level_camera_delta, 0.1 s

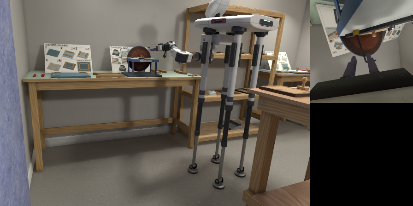R -19 42 2269, -82 21 53, -54 1 -84, 30. Base. Camera 1111, 1 25 97, 100 -5 0

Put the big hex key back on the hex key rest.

R492502505
